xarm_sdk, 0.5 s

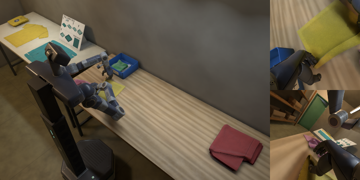R 326 156 833, -9 40 -91, -21 89 41, 47, tips 15 16 124, 21 78 125, 4 78 125, -13 79 122, -28 80 109. L 549 208 843, -12 53 -84, -19 82 54, 39, tips 15 -20 124, 21 -74 126, 4 -74 125, -13 -75 121, -28 -76 109. Base. Camera -460 -1228 2305, 50 52 -69, 68 -73 -6
right.set_servo_cartesian([326.2, 155.7, 833.4, 155.9, -0.1, -167.0])
right.set_gripper_position(417)
right.move_thumb(15.1, 16.0, 124.0)
right.move_index(21.1, 78.2, 125.1)
right.move_middle(4.0, 77.9, 125.1)
right.move_ring(-12.6, 78.9, 121.8)
right.move_little(-27.8, 80.4, 109.3)
left.set_servo_cartesian([549.3, 208.0, 843.2, 147.2, 0.1, -167.0])
left.set_gripper_position(349)
left.move_thumb(15.2, -19.7, 124.3)
left.move_index(20.9, -73.9, 125.5)
left.move_middle(4.0, -74.1, 125.2)
left.move_ring(-12.7, -74.7, 121.3)
left.move_little(-27.7, -76.4, 109.4)
base.move(0.0, 0.0, 0.0)

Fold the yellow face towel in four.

right.set_servo_cartesian([323.5, 170.3, 832.0, 156.2, 0.2, -166.9])
right.set_gripper_position(419)
right.move_thumb(15.2, 15.7, 124.0)
right.move_index(21.1, 78.6, 125.1)
right.move_middle(4.1, 77.9, 125.1)
right.move_ring(-12.6, 79.1, 121.8)
right.move_little(-27.8, 80.6, 109.3)
left.set_servo_cartesian([549.3, 207.9, 843.1, 147.3, 0.1, -167.0])
left.set_gripper_position(351)
left.move_thumb(15.3, -19.3, 124.4)
left.move_index(20.8, -74.1, 125.5)
left.move_middle(4.0, -73.4, 125.4)
left.move_ring(-12.7, -74.5, 121.2)
left.move_little(-27.6, -77.2, 109.1)
base.move(0.0, -0.1, 0.0)
